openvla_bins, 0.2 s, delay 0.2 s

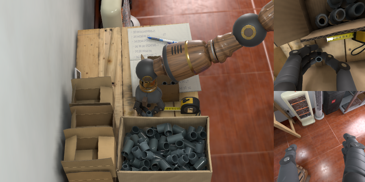R 590 -685 1953, -52 33 79, 33 -77 54, 126, tips 0 -75 145, 23 74 147, 0 74 147, -23 74 147. L 48 69 1657, 6 58 81, 95 22 -22, 10, tips 0 14 144, 23 -12 146, 0 -13 146, -23 -13 146. Camera 1434, -6 -58 -81

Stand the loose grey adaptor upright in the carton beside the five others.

128 128 128 128 128 128 255 128 128 128 128 128 128 128 128 128 128 128 128 127 123 121 128 128 128 0 128 127 128 128 129 128 128 128 128 128 128 128
